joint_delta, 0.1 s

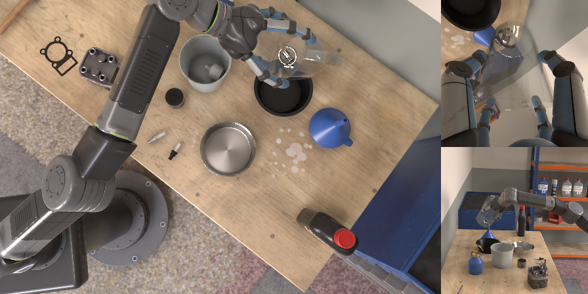R joints -107 -59 -108 42 67 -84 -116, 352 -681 1137, -26 -82 -52, -1 -53 85, 118, tips 0 -72 149, 67 -3 150, 1 62 150, -67 -3 149. Camera 106 -518 1807, 10 -1 -99, -13 -99 0

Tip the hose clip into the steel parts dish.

R543478576489521541790485t503531500i456489494m496473500r532502500
